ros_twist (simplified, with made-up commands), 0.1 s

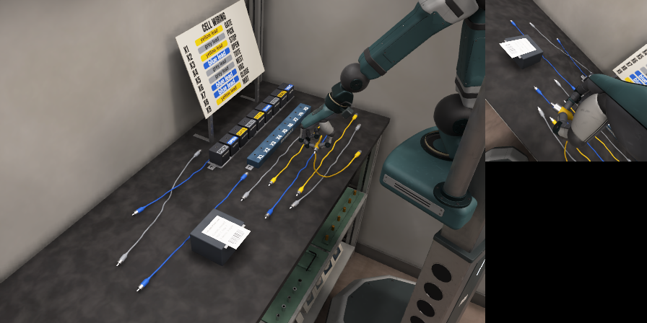R 304 271 229, -23 1 -97, 84 50 -20, 1, tips 20 33 106, 19 55 109, 6 45 63. Base. Camera -352 1096 1027, 59 -50 -63, -64 -77 0

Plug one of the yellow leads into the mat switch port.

twist: {linear: {x: 0.061, y: -0.238, z: 0.143}, angular: {x: -0.40, y: 0.04, z: 0.17}}
gripper: {position: 0.000}
thumb: {thumb_x: 0.000, thumb_y: 0.000, thumb_z: 0.000}
index: {index_x: 0.000, index_y: 0.000, index_z: 0.000}
middle: {middle_x: 0.000, middle_y: 0.000, middle_z: 0.000}
cmd_vel: {linear: {x: 0.000, y: 0.000}, angular: {z: 0.00}}
